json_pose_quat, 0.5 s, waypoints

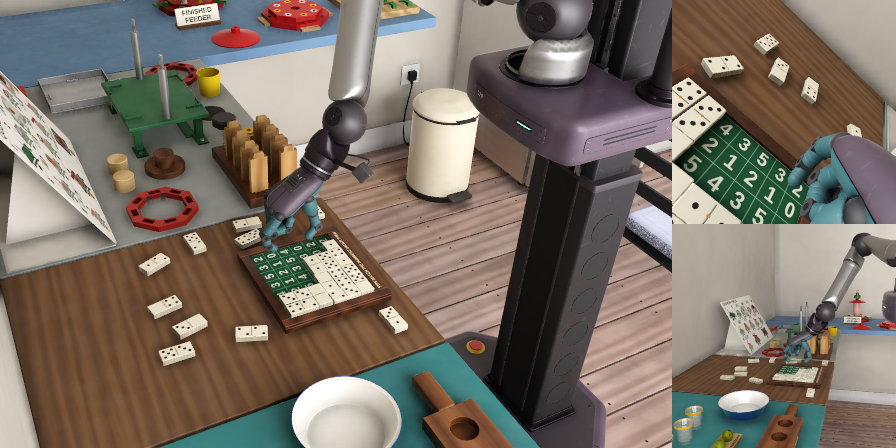R 473 -97 44, 0 -1 -100, 100 10 0, 37, tips 15 11 114, 15 83 115, 6 44 73, -10 41 64, -21 40 58. Base. Camera 910 896 869, -38 -72 -58, -89 45 3
{"arm": {"position": [0.473, -0.097, 0.044], "rotation": [0.001, 0.672, 0.741, -0.003], "gripper": 0.037, "thumb": [0.015, 0.011, 0.114], "index": [0.015, 0.083, 0.115], "middle": [0.006, 0.044, 0.073], "ring": [-0.010, 0.041, 0.064], "little": [-0.021, 0.040, 0.058]}, "base": [0.000, 0.000, 0.000]}

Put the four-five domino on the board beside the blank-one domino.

{"arm": {"position": [0.519, -0.189, 0.031], "rotation": [0.001, 0.610, 0.792, -0.003], "gripper": 0.038, "thumb": [0.014, 0.010, 0.114], "ring": [-0.010, 0.041, 0.065], "little": [-0.021, 0.039, 0.059]}}
